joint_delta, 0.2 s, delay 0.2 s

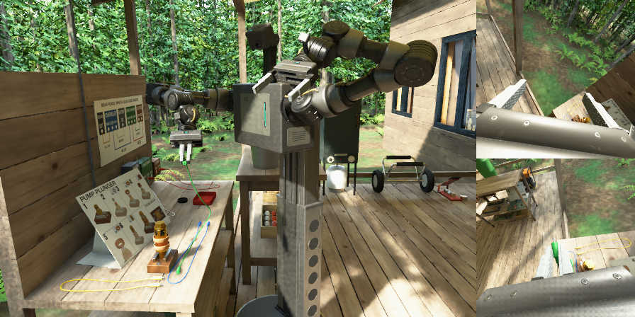R joints 99 12 -96 114 -42 -27 -55, 504 118 1209, 39 68 -62, 86 -50 -1, 11. L joints 38 111 14 144 -74 1 -16, 390 473 1437, 86 11 -50, 21 -97 15, 110. Torso joints 883. Base. Camera 937 1187 1471, -50 -83 -23, -85 52 -3

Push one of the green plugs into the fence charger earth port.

R600591580560460609547489 L501497498504499497502500 T502 B500500500
